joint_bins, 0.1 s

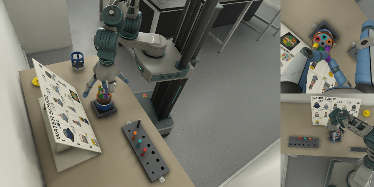R joints 20 -79 18 106 0 57 -43, 407 264 190, 0 0 -100, -21 98 0, 8, tips 0 -12 156, 109 0 151, 0 15 156, -98 0 156. Torso joints 590. Camera 525 795 819, -32 -57 -76, -94 31 16

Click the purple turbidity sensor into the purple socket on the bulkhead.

129 128 128 129 128 127 128 0 128 128 128 128 128 128 128 128 128 128 128 128 128
